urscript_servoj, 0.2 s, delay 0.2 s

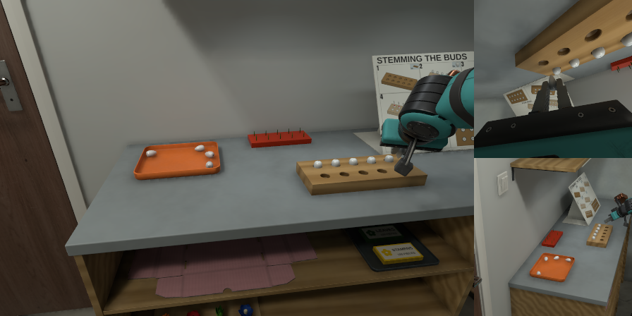R joints 12 -23 137 -51 32 69, 501 -189 874, 53 -54 -66, 71 70 0, 15. Camera 107 411 1155, 82 -37 -43, -42 -91 -3
servoj([0.2109, -0.3998, 2.3949, -0.8855, 0.5648, 1.2111])
rq_move(221)

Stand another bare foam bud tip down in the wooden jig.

servoj([0.2436, -0.4103, 2.4273, -0.9305, 0.5117, 1.2288])
rq_move(224)
